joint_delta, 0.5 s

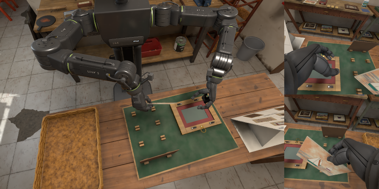R joints 105 20 -99 94 88 -61 102, 525 71 234, -25 53 -81, 90 -17 -39, 0, tips 13 35 104, 21 45 105, 6 45 105, -8 35 47, -18 35 42. L joints 104 76 -104 107 89 -50 80, 538 292 211, 6 -68 -73, -83 -44 34, 38, tips 13 -14 104, 20 -65 105, 5 -65 105, -9 -34 56, -18 -33 50. Torso joints 738. Base. Camera 795 1 808, -49 6 -87, 14 99 -1

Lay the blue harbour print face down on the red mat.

R441510572399619525528500t504531481i495484491m498483490r500500500l500500500 L492453541391713445535501t500501500r500500500l500500500 B500500500
